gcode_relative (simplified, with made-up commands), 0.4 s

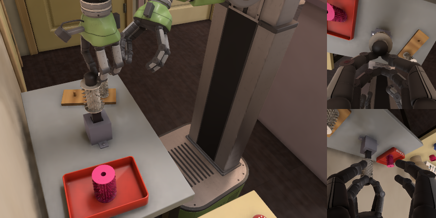R 369 58 198, 58 35 -74, -51 86 1, 56, tips 18 -36 146, 18 36 146, -18 36 146, -18 -36 147. L 469 62 199, -1 0 -100, 8 -100 0, 3, tips 18 6 142, 18 -13 144, -18 -5 141, -18 5 141. Base. Camera 682 575 591, -46 -58 -67, -82 56 7

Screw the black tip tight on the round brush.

T1 G91 G1 X-0.2 Y1.9 Z-0.1 A0.0 B-0.2 C0.0 S56.4
T2 G91 G1 X-0.1 Y5.8 Z-0.2 A0.1 B0.2 C-13.5 S0.0
T2 M100 (thumb) -0.4 5.9 6.1
T2 M100 (index) -1.0 -8.7 10.1
T2 M100 (middle) 0.0 -7.4 8.0
T2 M100 (ring) 0.0 7.1 7.9
M100 (base) -0.1 0.4 0.0
